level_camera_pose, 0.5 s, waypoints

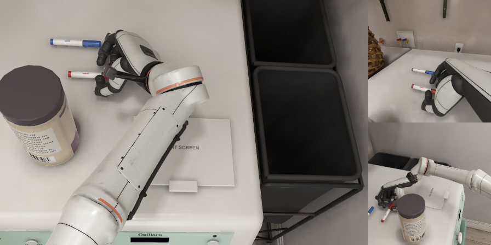R -119 763 503, -60 80 5, -1 -7 100, 12, tips 24 43 153, 25 91 155, 9 62 103, -14 57 92, -30 56 83. Camera 779, 9 89 45, 99 -10 0
R470691376440580505499493600012t500500500i500500500m500500500r500500500l500500500

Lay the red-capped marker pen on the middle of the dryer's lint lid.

R470695376440580505499493600015t500497502i499501502m500500502r500500502l500499502
